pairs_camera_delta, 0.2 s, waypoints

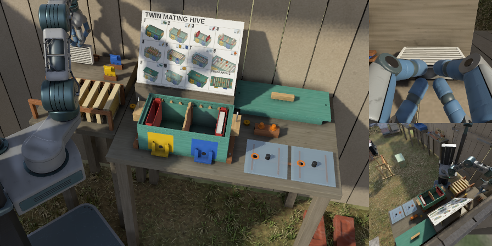R -474 -362 1814, -2 71 70, -56 -59 58, 19, tips 0 -19 157, 19 0 157, 0 18 157, -18 0 157. Base. Camera 1223, 2 -71 -70

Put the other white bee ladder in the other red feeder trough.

position x=+19 y=+17 z=-60 rotation rx=-0.2 ry=+6.3 rz=+6.2 grip=-14 thumb thumb_x=+0 thumb_y=+12 thumb_z=-7 index index_x=-20 index_y=+0 index_z=-12 middle middle_x=+0 middle_y=-21 middle_z=-12 ring ring_x=+20 ring_y=+0 ring_z=-10 | base forward=+0 left=+0 turn_left=+0.0
